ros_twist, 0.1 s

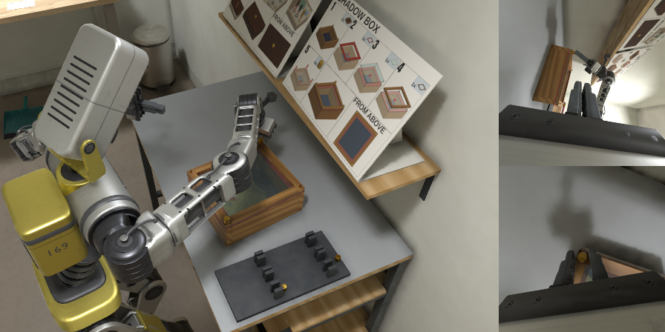R 603 109 930, 35 20 -91, 48 -88 0, 24. L 381 371 964, 64 -77 -3, 2 -3 100, 4. Base. Camera -44 -795 1945, 39 58 -72, 83 -55 0

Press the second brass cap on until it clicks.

right_twist: {linear: {x: 0.006, y: 0.005, z: 0.031}, angular: {x: 0.00, y: 0.00, z: 0.00}}
right_gripper: {position: 0.023}
left_twist: {linear: {x: 0.000, y: 0.000, z: 0.000}, angular: {x: 0.00, y: 0.00, z: 0.00}}
left_gripper: {position: 0.007}
cmd_vel: {linear: {x: 0.000, y: 0.000}, angular: {z: 0.00}}
